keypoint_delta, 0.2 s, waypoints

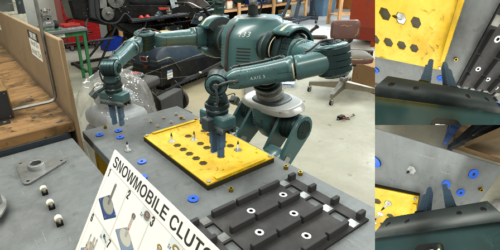R -287 500 1203, 0 100 0, -87 0 49, 25. L 66 483 907, -1 100 0, 55 0 -83, 22. Base. Camera 585, -2 40 92, 100 5 0

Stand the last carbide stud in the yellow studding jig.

R521510458499500500499500500 L530500451502500502497500498
